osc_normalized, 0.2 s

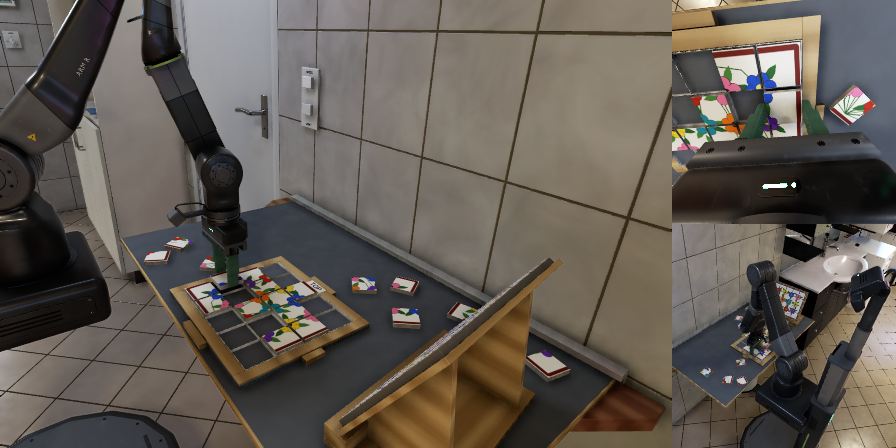R 385 -137 49, 0 0 -100, -2 100 0, 51. Base. Camera 98 -869 500, 56 72 -40, 80 -60 4

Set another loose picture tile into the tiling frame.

[0.005, -0.002, -0.053, 0.000, 0.000, 0.000, 0.17, 0.000, 0.000, 0.000]
